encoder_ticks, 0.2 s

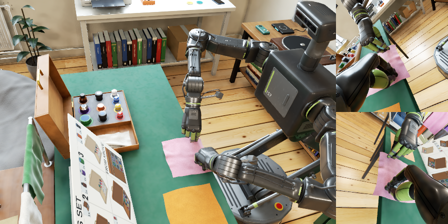R joints 94 31 -99 102 94 -42 0, 460 24 794, 0 8 -100, 34 94 8, 0, tips 16 47 122, 26 46 124, 6 47 124, -10 43 56, -22 42 51. L joints 91 54 -94 95 127 -60 -61, 464 166 794, 0 -11 -99, 0 99 -11, 0, tips 16 -49 122, 22 -52 126, 5 -45 123, -10 -43 56, -22 -42 51. Torso joints 238. Base. Camera 839 666 1635, -27 -67 -69, -95 30 8
3123,2395,927,3203,3119,1574,2052,0,16,47,122,26,46,124,6,47,124,-10,43,56,-22,42,51,3080,2666,976,3127,3488,1360,1357,0,16,-49,122,22,-52,126,5,-45,123,-10,-43,56,-22,-42,51,238,0,0,2048

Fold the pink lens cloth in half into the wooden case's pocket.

3124,2402,923,3224,3107,1575,2071,0,19,71,109,18,34,119,4,33,116,-10,43,56,-21,41,52,3077,2681,974,3156,3481,1366,1368,0,19,-72,109,19,-34,118,4,-33,116,-10,-43,56,-22,-42,52,238,0,0,2048
